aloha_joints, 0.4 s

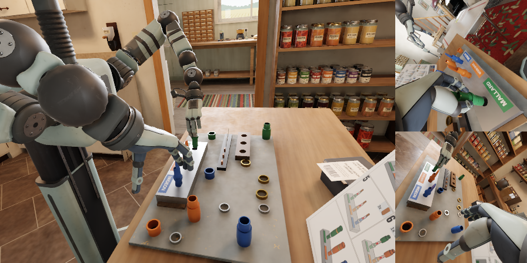R joints 157 66 39 113 53 -33 -89, 435 -271 217, -1 0 -100, 57 82 -1, 81, tips 13 -10 103, 18 89 104, 3 90 105, -11 90 102. L joints 139 40 30 128 11 -14 -89, 396 103 105, 7 -2 -100, -13 99 -2, 14, tips 13 -24 104, 20 -51 105, 5 -52 105, -8 -35 48. Torso joints 726. Base. Camera 589 -563 460, -23 86 -45, 97 22 -8
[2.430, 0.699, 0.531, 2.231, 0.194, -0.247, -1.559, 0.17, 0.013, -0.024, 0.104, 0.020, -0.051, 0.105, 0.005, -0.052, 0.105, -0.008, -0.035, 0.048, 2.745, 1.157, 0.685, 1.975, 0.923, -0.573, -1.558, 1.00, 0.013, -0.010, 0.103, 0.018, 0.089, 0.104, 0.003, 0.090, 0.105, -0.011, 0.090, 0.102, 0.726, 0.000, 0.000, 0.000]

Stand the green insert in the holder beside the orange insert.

[2.421, 0.683, 0.529, 2.242, 0.202, -0.214, -1.546, 0.00, 0.013, -0.030, 0.103, 0.019, -0.048, 0.104, 0.005, -0.048, 0.103, -0.008, -0.035, 0.048, 2.745, 1.157, 0.685, 1.975, 0.923, -0.573, -1.558, 1.00, 0.013, -0.010, 0.103, 0.018, 0.089, 0.104, 0.003, 0.090, 0.105, -0.011, 0.090, 0.102, 0.726, 0.000, 0.000, 0.000]
